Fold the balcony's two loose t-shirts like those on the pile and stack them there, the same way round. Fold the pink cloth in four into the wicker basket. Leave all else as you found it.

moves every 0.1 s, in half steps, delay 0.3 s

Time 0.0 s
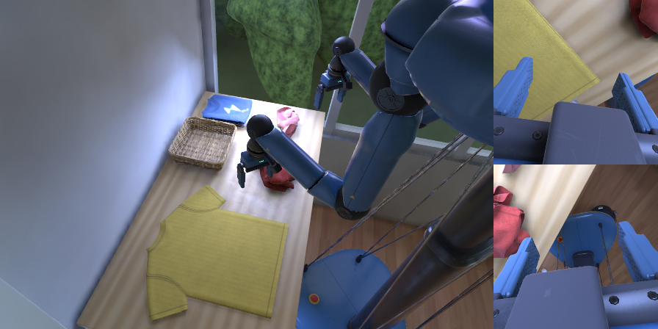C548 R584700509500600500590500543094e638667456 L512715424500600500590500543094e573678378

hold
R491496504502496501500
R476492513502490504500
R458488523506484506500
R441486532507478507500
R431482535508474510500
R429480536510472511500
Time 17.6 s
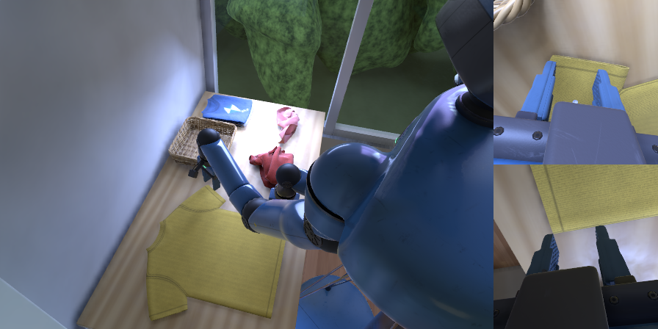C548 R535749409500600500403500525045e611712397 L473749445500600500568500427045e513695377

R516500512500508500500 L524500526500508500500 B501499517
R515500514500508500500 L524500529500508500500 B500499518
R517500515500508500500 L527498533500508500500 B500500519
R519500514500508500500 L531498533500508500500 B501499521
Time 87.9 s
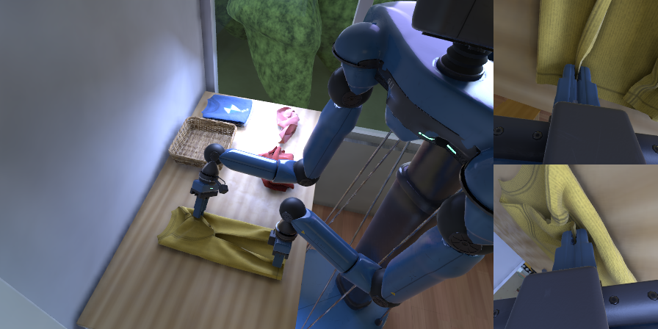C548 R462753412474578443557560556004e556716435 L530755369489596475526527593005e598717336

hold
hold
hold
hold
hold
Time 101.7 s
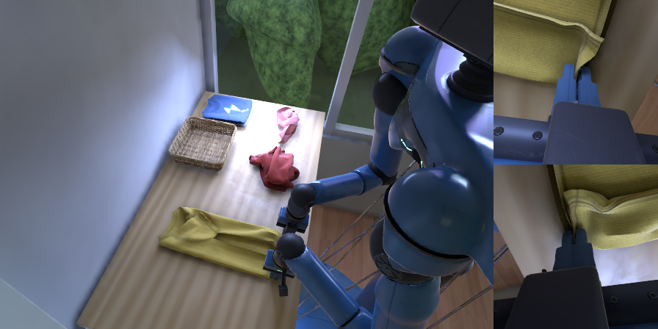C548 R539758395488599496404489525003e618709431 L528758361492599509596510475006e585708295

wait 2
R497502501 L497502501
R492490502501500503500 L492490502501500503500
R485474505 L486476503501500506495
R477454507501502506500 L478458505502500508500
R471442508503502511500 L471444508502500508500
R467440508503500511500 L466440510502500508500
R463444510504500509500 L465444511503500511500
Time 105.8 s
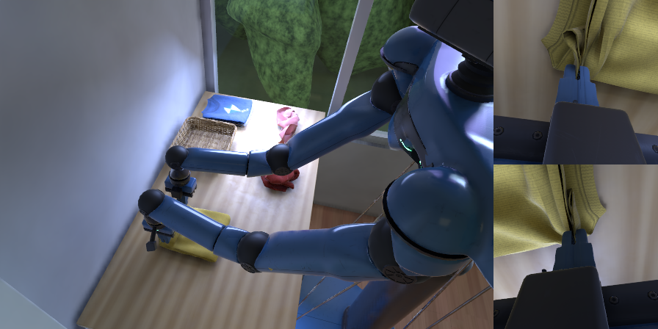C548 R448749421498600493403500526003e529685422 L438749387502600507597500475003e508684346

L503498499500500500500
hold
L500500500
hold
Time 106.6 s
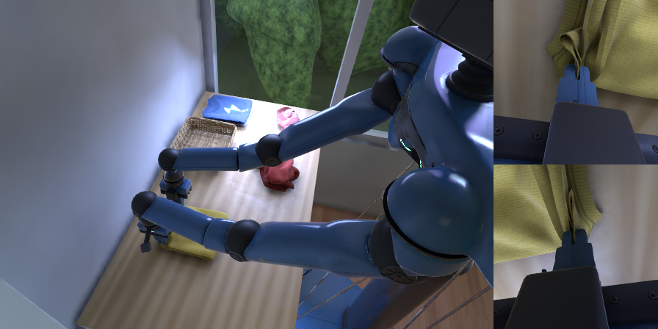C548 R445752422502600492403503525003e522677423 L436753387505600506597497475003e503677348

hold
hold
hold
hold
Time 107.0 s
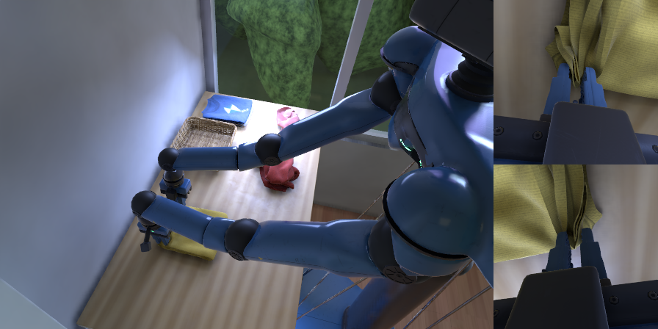C548 R445752422502600492403504525016e522677423 L436752387505600505597497475016e503677349

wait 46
R486498503501500506500 L486498503502500504500
R469496509504500512504 L470496507505500510504
R457488513507498516500 L454488509506500518500
R453476516506498520509 L453476508505500519508
R476460513504500517500 L473458502503500514500
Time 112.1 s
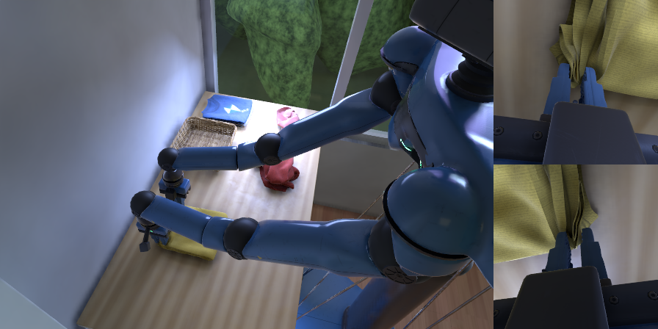C548 R442752423498600493403499525016e521676423 L433752388501600507597500475016e501675349

R506450513502500508514 L499448490502500508505
R527444514501500506500 L519444484503500507500
R538448514 L529450483501500506507
R542462516501500503500 L533466485
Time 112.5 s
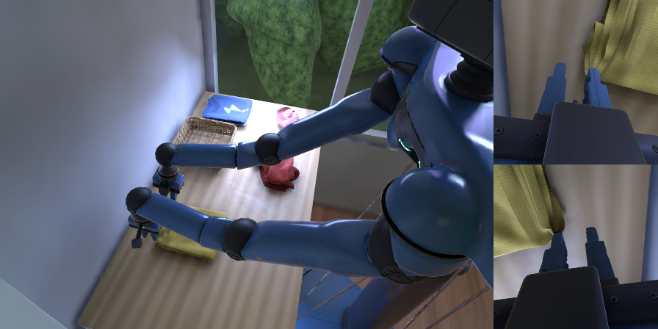C548 R436746425487599496404489525030e522677423 L426746389492599510596511475029e502676348

R540476520501500503503 L532482489499500502507
R543484522501500503500 L537490490
R547484522501500503500 L540492489502500501507
R553484525502500504500 L542492488
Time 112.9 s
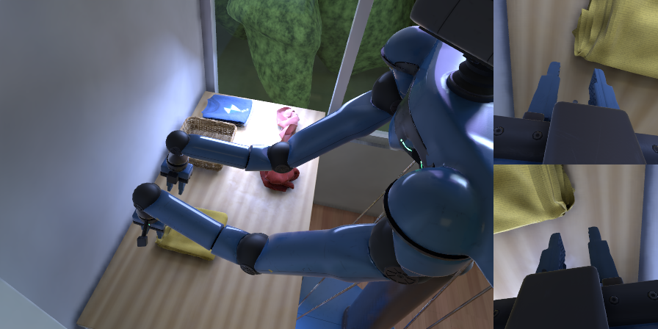C548 R445735429483599497404485524033e533689425 L433736385487599511596515475043e511688343

R556486527502500504500 L547492489499500502506
R558490528501500503500 L550494488499500502500
R558494531501500503503 L550496488502500501504
R550498526 L540498489
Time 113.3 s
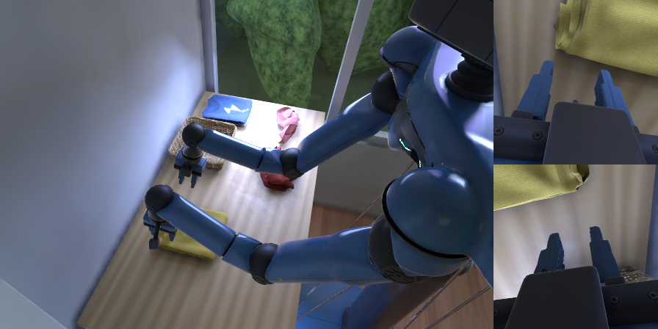C548 R454732434481598498405482524033e541695426 L441734383487598511596516475056e517694341

R538500519500500500500 L530500490500500500500
R518500509 L517500496
R505500503500500500500
hold
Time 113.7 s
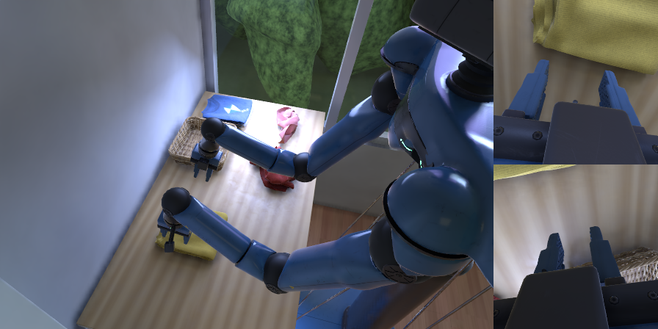C548 R466731440478598499405479524034e551701427 L450734381485598512595518475060e526700338

hold
hold
hold
hold
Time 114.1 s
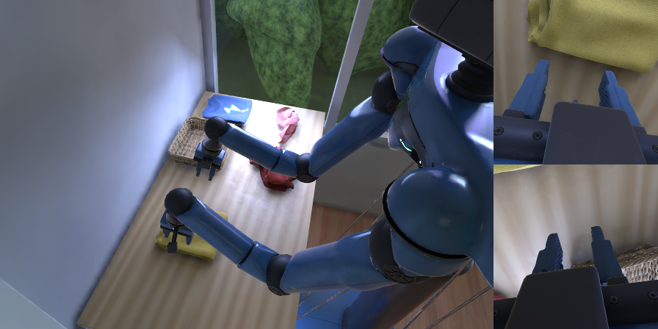C548 R467731441478598499405479524036e554703428 L452734380485598512595517475060e527701337

L506502513498500499505
L512506531496500495515
L516512547494500494500
L519518554494500491525
L520524552494500491500
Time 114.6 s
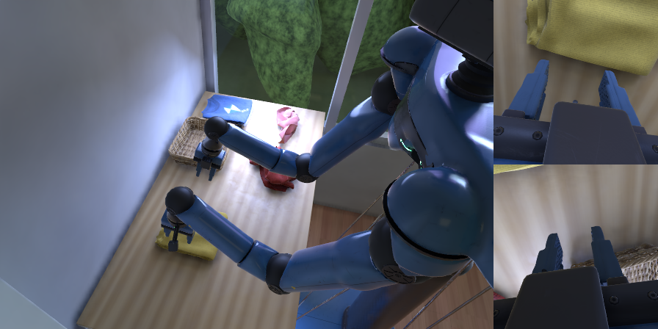C548 R467731441478598499405479524036e553702428 L453734382486598511596516475060e527700338

L517528545494500491534
L515532533494500491500
L510534525495498492500
L507542519495498492500
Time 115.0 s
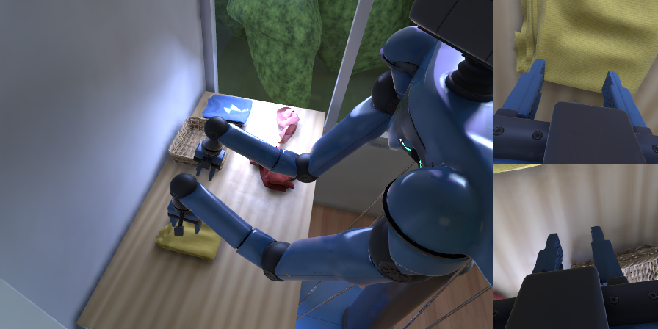C548 R467731441478598499405479524036e553702428 L457739394492600506596509475076e525697344

L504548512496500495500
L503544507498500496500
L502532504
L502516501
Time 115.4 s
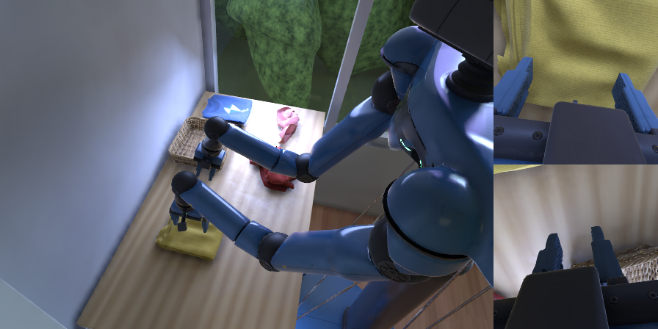C548 R467731441478598499405479524036e553702428 L459749399499600501597501475094e523693350

L501504498500502500500
L501500498
hold
hold
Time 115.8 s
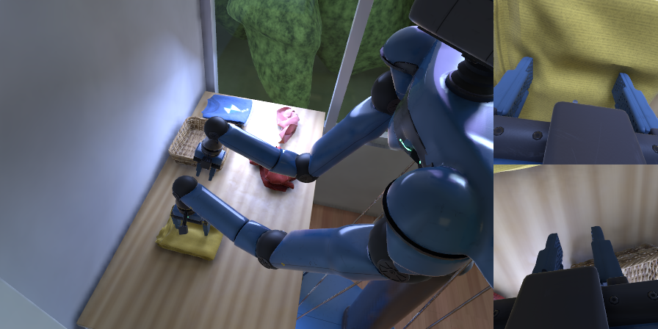C548 R467731441478598499405479524036e553702428 L459754400500600500597500475094e522693350

hold
L500502500
hold
L500502500
L500504500
L500504500
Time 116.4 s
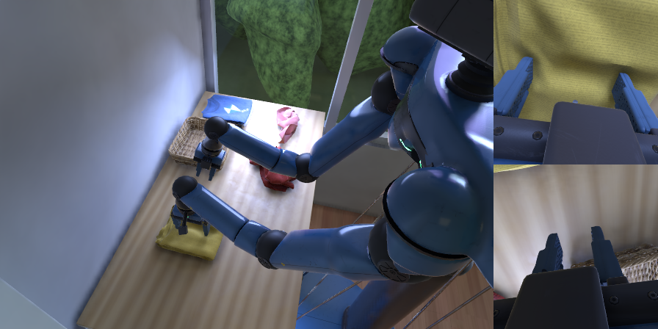C548 R467731441478598499405479524036e553702428 L459754399500600500597500475094e522693350

L500504500
L500504500
hold
L500502500
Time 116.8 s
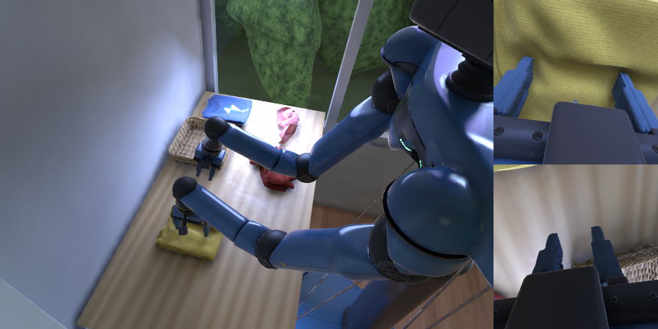C548 R467731441478598499405479524036e553702428 L459755399500600500597500475094e522693350

hold
hold
L500502500
hold
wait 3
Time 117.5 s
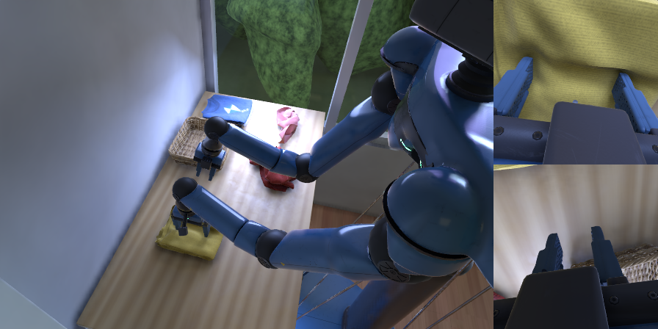C548 R467731441478598499405479524036e553702428 L459756399500600500597500475094e522693350

L500502500
L501504498
hold
hold
L500504500
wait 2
L506504499500490500500
L511504497500474500500
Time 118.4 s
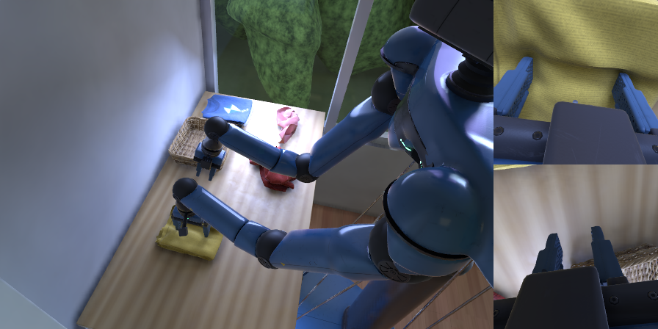C548 R467731441478598499405479524036e553702428 L459756399500600500597500475094e522693350

L515504498500464500500
L517504496499462502500
L517504496499462502500
L517504496500462500500
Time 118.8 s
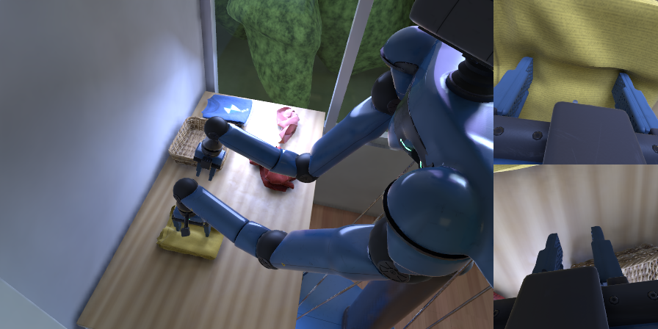C548 R467731441478598499405479524036e553702428 L460756399500600500599500483094e522693350

L517506496500462500500
L515504495500462500500
L515504495500462500500
L517504496500462500500
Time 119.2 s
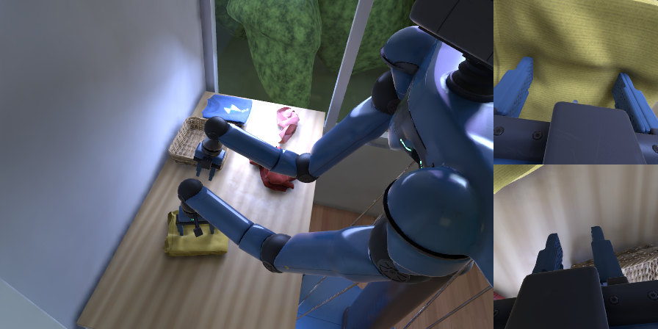C548 R467731441478598499405479524036e553702428 L463756398500600500599500515094e526696348

L517504496500462500500
L517506496499462502500
L514506497499472502500
hold
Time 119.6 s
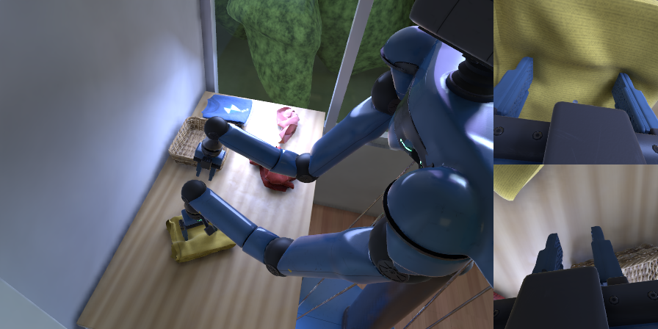C548 R467731441478598499405479524036e553702428 L467756397501600500591499542094e528698347

L503504499500496500500
hold
hold
L504506500499490502500
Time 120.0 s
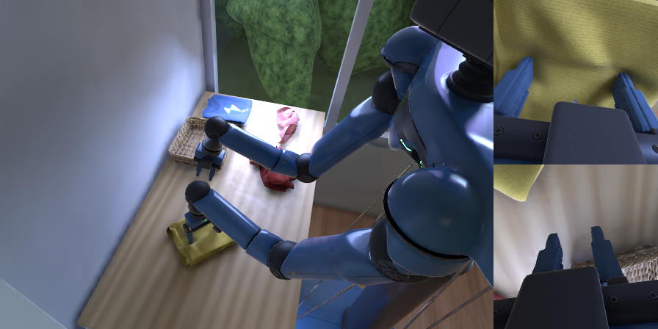C548 R467731441478598499405479524036e553702428 L468756397500600500583500556094e530699346

L508506498499476502500
L511504497500468500500
L512504496500464500500
L512506496499464502500
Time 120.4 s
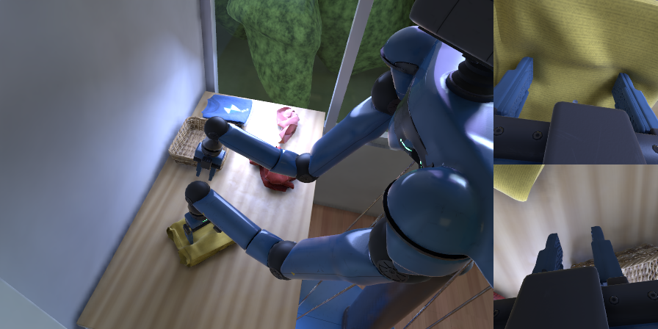C548 R467731441478598499405479524036e553702428 L469756397500600500581500559094e530699346

L513504498499464502500
L513504498499462502500
L512506496498462499500
L512504496498464499500
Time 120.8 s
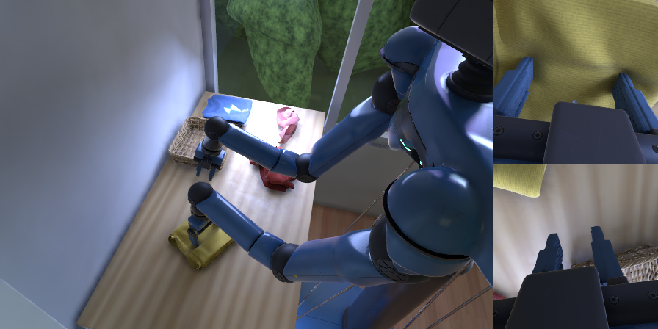C548 R467731441478598499405479524036e553702428 L471756396500600500561499579094e533701344

L511504497499464502500
L511506497499464502500
L512504496498464499500
L512504496498462499500
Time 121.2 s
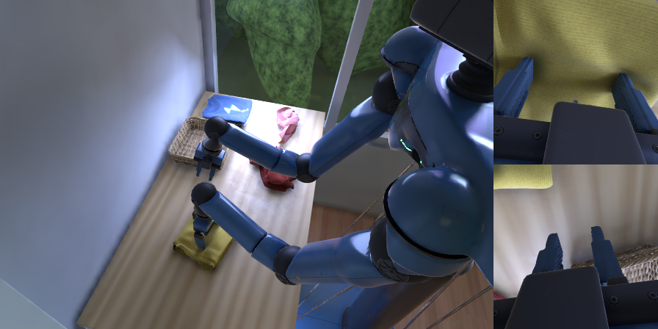C548 R467731441478598499405479524036e553702428 L474756396501600500540499592094e534702344

L510506495497462501500
L510504495499464502500
L512504496499464502500
L512506496498464499500
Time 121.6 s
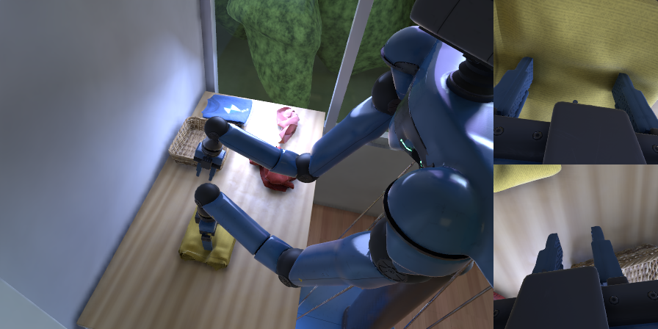C548 R467731441478598499405479524036e553702428 L476756395501600501514499599094e536703342

L511504497498464499500
L509504496497462501500
L510504495497462501500
L512504496498464499500
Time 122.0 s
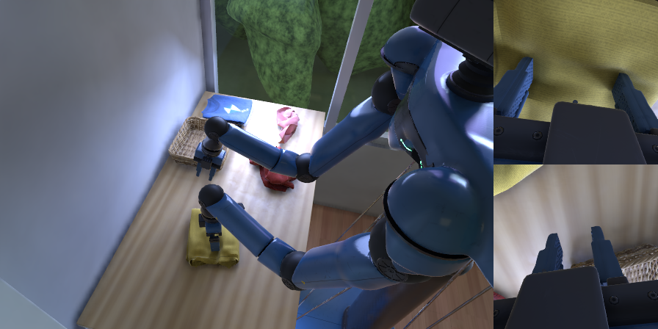C548 R467731441478598499405479524036e553702428 L478756394500600501487499599094e538704341

L512506496498464499500
L511506493498464499500
L511504493498462499500
L512504496498462499500
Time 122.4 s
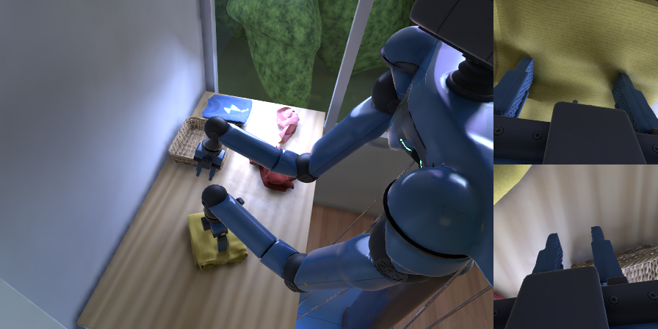C548 R467731441478598499405479524036e553702428 L481756394500600501460499592094e540705340

L512506496498464499500
L511506493497464498500
L511504493497464498500
L513504494498464499500
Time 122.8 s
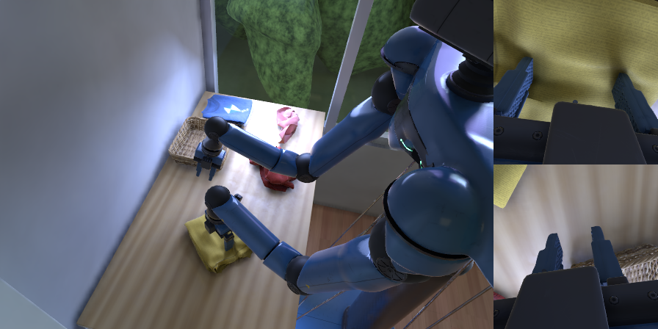C548 R467731441478598499405479524036e553702428 L483756394500600501437499577094e542706339

L513506494498462499500
L513506494498462499500
L513504494498464499500
L513506494497464498500
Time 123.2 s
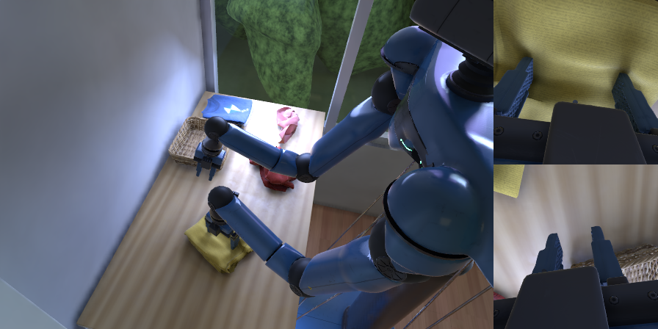C548 R467731441478598499405479524036e553702428 L486756393499600501417499555094e544707337

L512506496498464496500
L509504496499472497500
hold
hold
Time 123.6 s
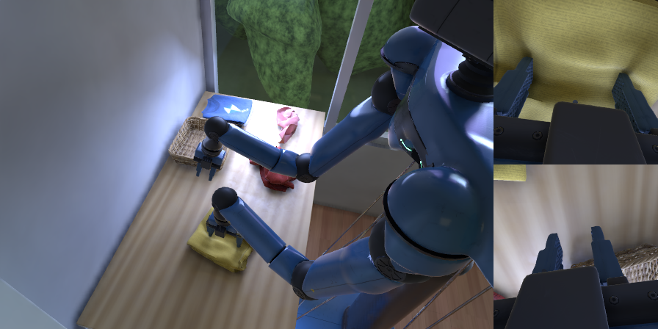C548 R467731441478598499405479524036e553702428 L488757392499600501406499534094e545707336

L502506497
hold
L502504497498496499500
L502504497498492499500
L502506497498490496500
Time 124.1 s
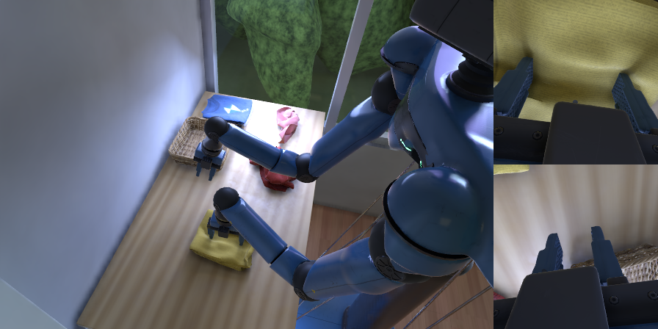C548 R467731441478598499405479524036e553702428 L489756392499600501403499522094e546708336

L502506497498490496500
L502506497498492499500
hold
hold
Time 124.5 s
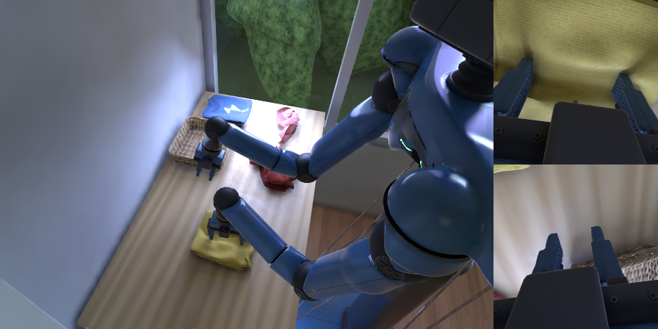C548 R467731441478598499405479524036e553702428 L489756392499600501401499517094e546708336

L500506496499498497500
hold
L502492497
L501472498
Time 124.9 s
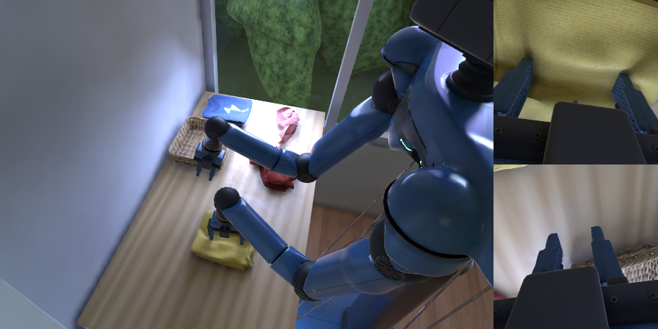C548 R467731441478598499405479524036e553702428 L489757392499600501401499515094e546708336

L501458498498502499497
L500452500498508499495
L498462499498518499496
L497476498498530499500
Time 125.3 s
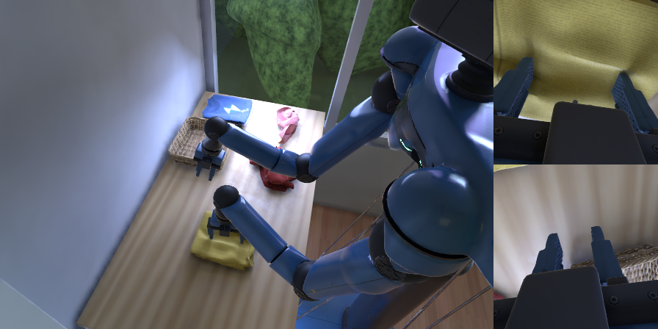C548 R467731441478598499405479524036e553703428 L489753392499600501401499515094e546708336

L494486494500536500497
R501500498 L493490493500536500495
R502502497499500497500 L491492492500536500500
L489490491500536500500
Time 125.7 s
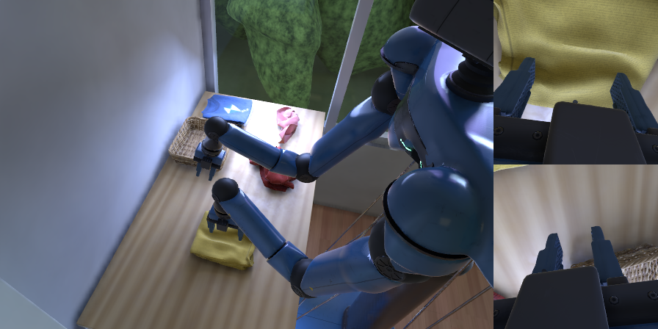C548 R467731441478598499405479524036e553702428 L488745391500600500405500531090e544707338

R503500499 L488492488498536499500
R503500499 L487494487498536499494
R504502498 L486494489500536500500
L486494489500536500497
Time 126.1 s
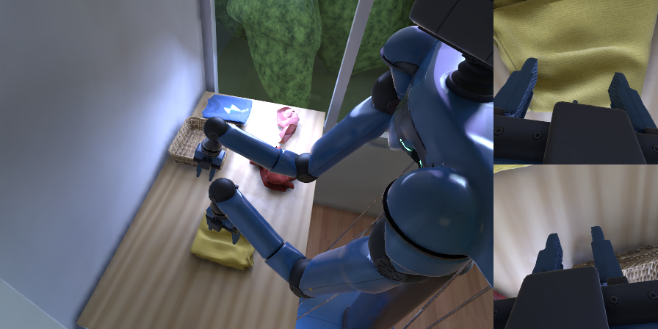C548 R468731440480598498405481524036e553702428 L486743389500600499420500559085e543707337

R502502497499500497500 L484496488500538500500
L484498488500538500497
R502502497 L486498489500536500500
L486498489498536499497
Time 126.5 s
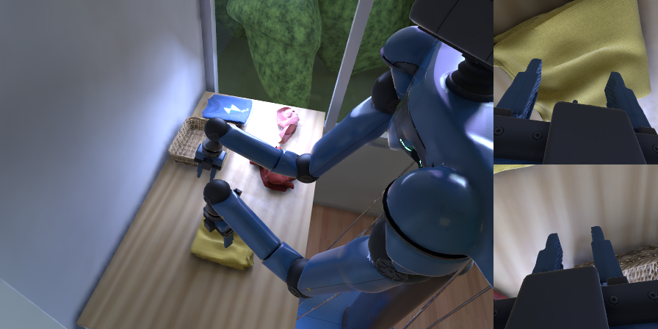C548 R468732440480598498405481524036e553703427 L483742386500600499440501580076e541706337

R502500497 L487498490498536499500
R502500497499502497500 L487498490500536500500
R502502497 L487500490500536500500
R503502495499500497500 L488500493500536500495
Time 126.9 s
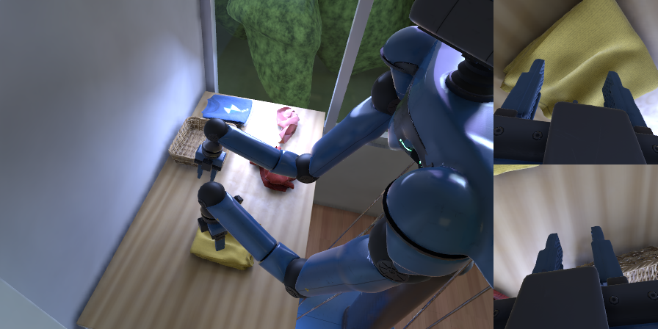C548 R469732439481598498405482524036e554703427 L479742384501600499464501593070e539706337

R504504493 L488500493499536502500
R501502494499500497500 L488498493499536502500
R501502491498500496500 L489498491500536500500
R501502491498500496500 L489500491500536500500
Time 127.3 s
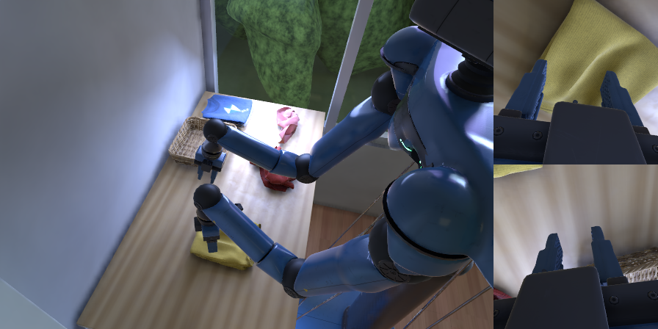C548 R469733438483598498405484525036e553703427 L477742382500600498492502600065e538705337

R501504494499500497500 L491500495500526500500
L497498498500512500497
hold
L500500500
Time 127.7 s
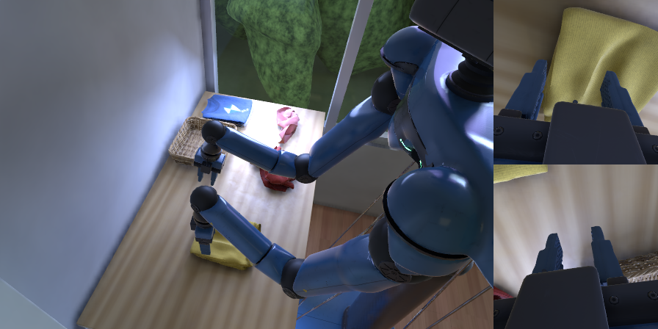C548 R469734437485599497404487525036e552702427 L474742380499600499517501599065e537705337

hold
hold
hold
hold
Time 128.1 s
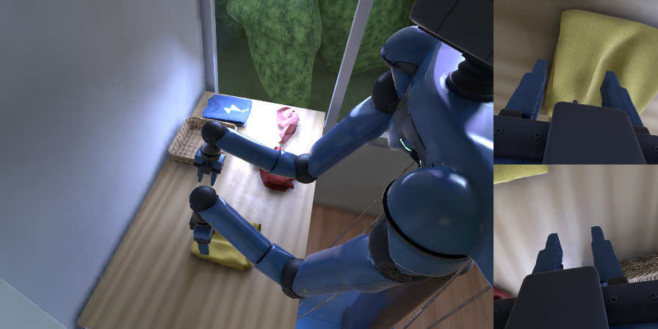C548 R469734437485599497404487525036e552702427 L474742380499600499519502598062e537705337

R501500494501500498500 L496500495500516500500
R502502489499500497500 L491500492500530500495
R500504488499500497500 L488498493500536500500
R498504487499500497500 L487498494500538500500
R499504486499500497500 L489500495500536500500
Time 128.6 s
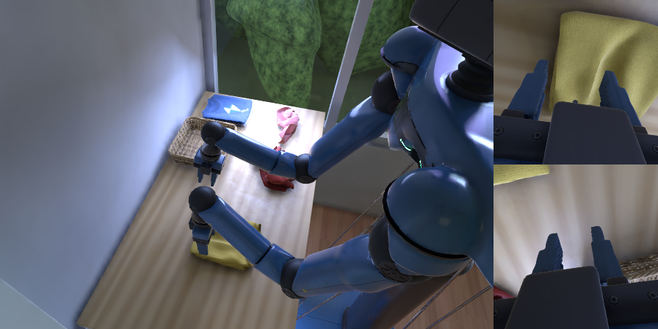C548 R470734436486599497404487525036e552702426 L473742380499600499527502596057e537705337

R501504487498500496500 L489500495500536500495
R501504487498500496500 L490500496500536500500
R501504487499500497500 L489500498500536500500
R501504487500500496500 L488498500500536500500
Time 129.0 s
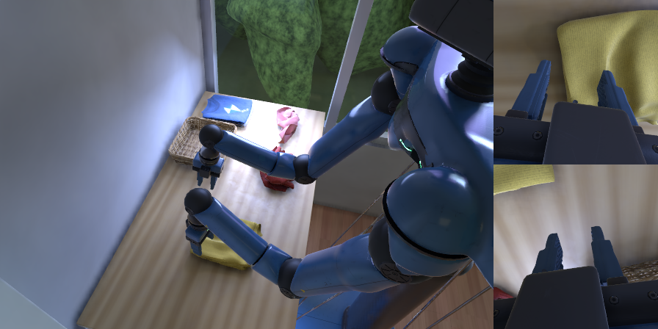C548 R469735433488599496404490525036e552702426 L471742378499600499552501585052e536704336

R501506487 L490498501502538501496
R502506485498500496500 L491500504503536499500
R502506485499500494500 L491500504504536498497
R501504484499500494500 L491500504504536498500
